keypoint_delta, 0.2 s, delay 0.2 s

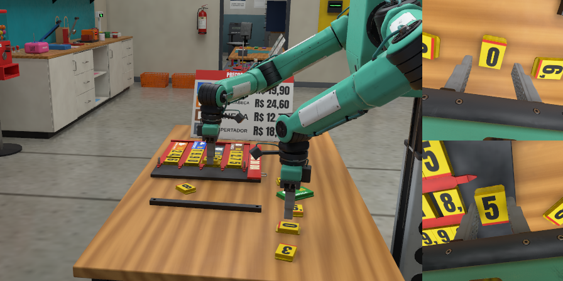R 6 479 1442, 0 100 1, -10 1 -99, 39. L 202 483 1070, 0 100 0, 23 0 97, 58. Base. Camera 1403, 0 28 96, 100 -1 0

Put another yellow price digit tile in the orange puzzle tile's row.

R502533502498500490500500509 L500544499502501500498501501 B500500500
